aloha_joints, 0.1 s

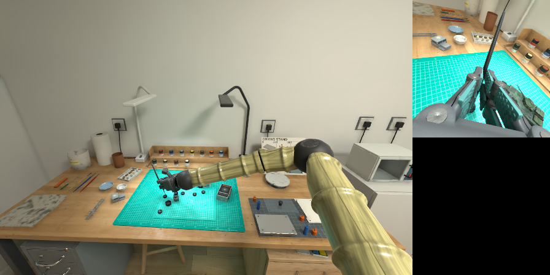R joints 102 27 63 101 -149 -26 79, 877 106 89, 64 57 -51, 67 -74 1, 7. Torso joints 519. Base. Camera 142 -15 645, 91 -15 -38, -16 -99 0
[1.781, 0.472, 1.098, 1.758, -2.603, -0.457, 1.373, 0.06, 0.519, 0.000, 0.000, 0.000]

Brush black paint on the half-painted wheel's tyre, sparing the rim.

[1.781, 0.473, 1.097, 1.757, -2.603, -0.453, 1.372, 0.00, 0.519, 0.000, 0.000, 0.000]
